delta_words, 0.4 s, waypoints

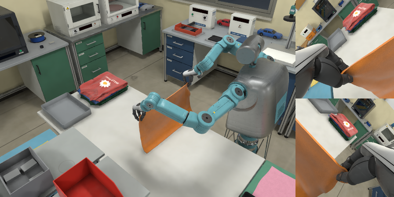R 229 946 1400, -5 100 3, -83 -6 56, 0, tips 14 38 125, 22 50 125, 4 49 126. L -87 946 1071, -4 100 3, 77 5 -64, 0, tips 14 -37 125, 22 -48 125, 4 -47 125. Base. Camera 1204, -3 60 80, 100 4 0

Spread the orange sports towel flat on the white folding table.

R left 30 down 30 away 30 tipaway 1 tipleft 2 open 1t505535483i497478488m502489494 L left 30 down 30 away 20 tipaway 0t504468484i496520490m501509495 B500500500
